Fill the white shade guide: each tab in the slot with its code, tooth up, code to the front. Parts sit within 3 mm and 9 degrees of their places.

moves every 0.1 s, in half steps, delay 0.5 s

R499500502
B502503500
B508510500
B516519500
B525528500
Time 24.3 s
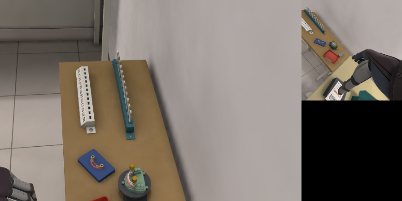C544 R453641331500600500592500538080t513490603i518589604m503590605r489590602l476588586e388612273

B532536500
B537543500
B540548500
B542550501
B542550501
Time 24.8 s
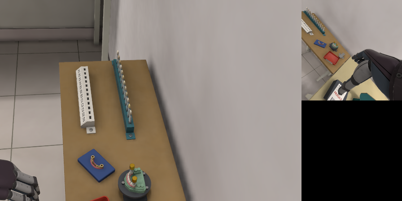C544 R455641336500600501592500538080t513490603i518589604m503590605r489590602l476588586e389612278

B541548500
R502500501 B538544500
B532538500
B526531500
B519522500
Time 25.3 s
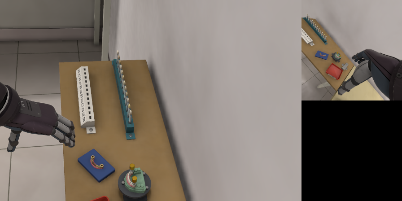C544 R465641368500600500592500539080t513490603i518589604m503590605r489590602l476588586e399612306

B512513500
hold
hold
hold
hold
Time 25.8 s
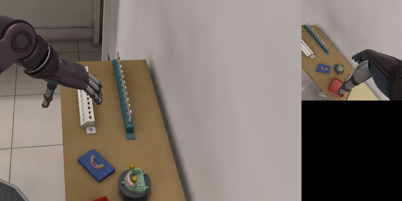C544 R474641394500600500592500538080t513490603i518589604m503590605r489590602l476588586e407612334

hold
hold
hold
hold
hold
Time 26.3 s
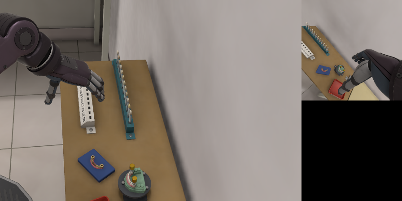C544 R474642395500600501592500538080t513490603i518589604m503590605r489590602l476588586e409612338

hold
hold
Rm500497500
Ri498500500m500480498r500487501l500496502
Ri496500500m501457483r500463494l502476506
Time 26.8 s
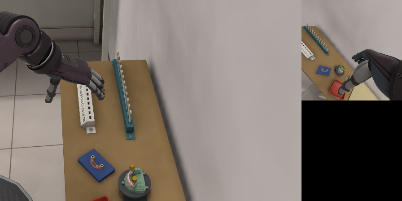C544 R474641396500600500592500539080t513490603i518589604m503590605r489590602l476588586e409612338

Ri495500500m502453463r502447471l505451493
Rm501469463r502458456l506450469
Rm501488476r502481463l504470460
Rr501496482l501493472
Rm500499495l500501488
R500500504t500503501i500497501r500500496
R501504516t500511501i500488501
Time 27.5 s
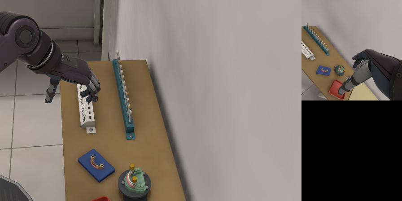C544 R474641396500600500592500539066t513490603i514589604m504548590r489553596l478563591e409612338

R502510530500502500500t500511501i500488501l500500499
R504518549501504498500t500513500i500490500
R504524565501506498500t500511500i500491500
R505530581499506497500t500512500i500490500
R507534594500506496500t500513500i500490500
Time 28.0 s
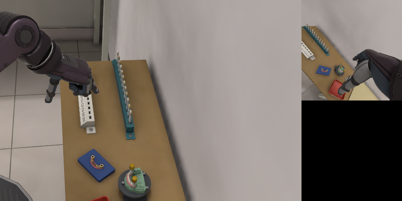C544 R474641396500600500592500538059t513490603i513587605m505537563r492533559l482533551e409612338

R508538601502508496500t500511500i500490500
R508540606502508496500t500509500i500494500
R507540607501508498500t500508500i500493500
R504538608501508498500t500503500i500494500
R506538605502510496500t500504500
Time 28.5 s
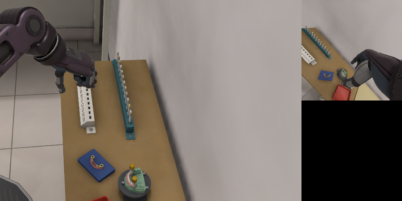C544 R475646409501600500594499535032t513508605i513569606m505537563r492534556l482533550e421613342

R505536602501510494500t500507498i501490497m500500499r500500499l500500499e577440608
R505538602500508496500t500502500i500499500m501500500l501500500e567448621
R506538605499508497500i500501500e557462627
R504542604501508498500i499504501m500500501e544476627
R504540604502508496500e530472633
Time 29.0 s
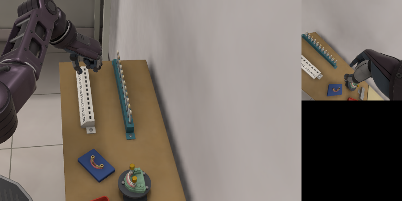C544 R478657436503600501596497528013t513522605i513558606m505537562r492534556l482533550e448617361

R504538604502508496500e517470635
R502538603502508496500e503474641
R503536597502508496500e490478635
R504532588502506496500e485494614
R503526576501504498500
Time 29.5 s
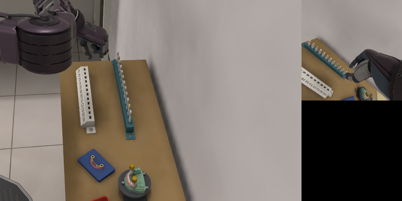C544 R480667463507600501598493520009t513524605i513555605m506537562r492534555l483533550e465606393

R501524566
R501520555
R500516543
R498512533501500498500
R500508522
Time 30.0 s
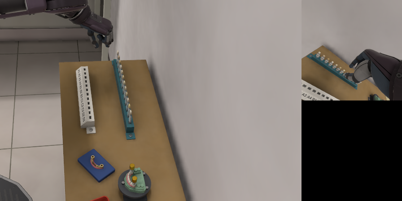C544 R482677488510600501599490513009t513524605i513555605m505537563r492534555l483533550e465600427

R498502512
hold
hold
hold
hold
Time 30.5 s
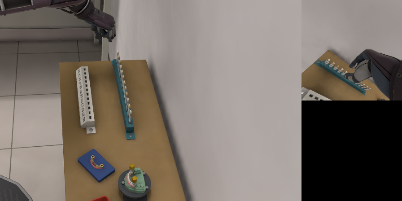C544 R483682502510600501599490512009t513524605i513555605m505537563r492534555l483533550e463606440

hold
hold
hold
R496498500
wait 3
R508508515
R519520533
R530538550
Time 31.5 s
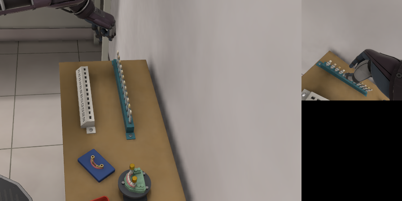C544 R483683503510599501599490512009t513524605i513555605m505537563r492534555l483533550e462607441

R538554561500498500500
R536570560e474598541
R530582550501498498500e468620535
R518582525e467608519
R505572507e472584510
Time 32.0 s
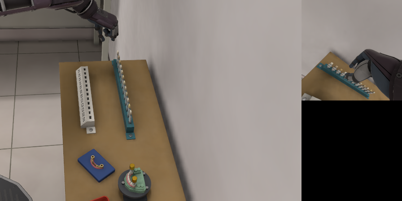C544 R486686507510599501599490512009t513524605i513555605m505537563r492534555l483533550e461609444

R497556501501498498500e478564504
R497538501e481546501
R497520501
R498508499
hold
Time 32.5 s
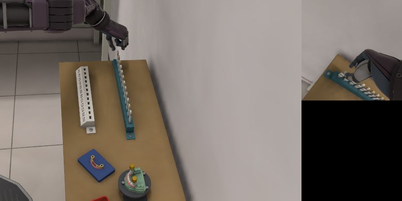C544 R494705519509600501599491513009t513524605i513555605m505537563r492534555l483533550e454632454

hold
Rt500505500i501496500
Rt500506500i501494500
Rt500506500
Rt500506500i500494500
